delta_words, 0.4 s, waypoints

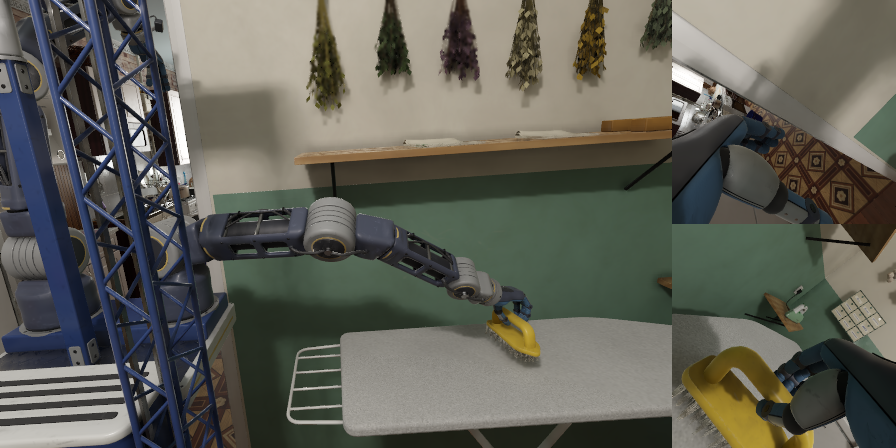R 407 468 818, 32 94 11, 89 -34 30, 18, tips 13 22 104, 17 53 105, 3 52 105, -10 52 102. L -488 -170 1080, 0 100 0, 1 0 -100, 81, tips 13 10 103, 18 -89 104, 3 -89 105, -11 -90 102. Camera 1470, -2 24 97, 100 7 0

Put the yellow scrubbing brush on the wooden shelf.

R up 35 close 15t500514496i500491497m500496499r500498499 L left 1 up 34 tipaway 0
